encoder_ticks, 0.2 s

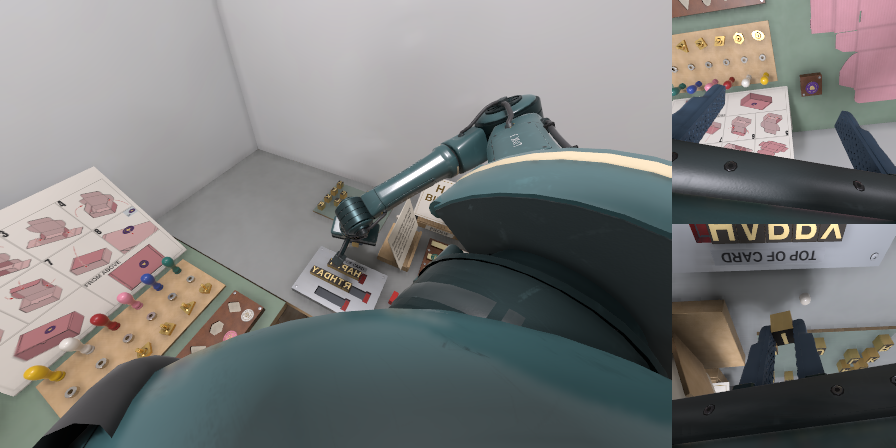R joints 81 69 -120 128 -139 77 -50, 342 -348 78, 23 -34 -91, 83 56 0, 19. L joints -28 123 35 93 119 -91 21, 433 392 400, 0 0 -100, 0 100 0, 110. Torso joints 468. Base. Head -41 49. Camera 88 -51 593, 49 -43 -76, -66 -75 0
2966,2833,686,3502,461,2928,1479,19,1734,3446,2445,3110,3400,1012,2288,110,468,0,0,2048,1581,2606

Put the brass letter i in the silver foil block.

2920,2771,680,3586,442,3031,1668,0,1735,3446,2446,3108,3401,1010,2287,110,467,0,0,2048,1581,2606
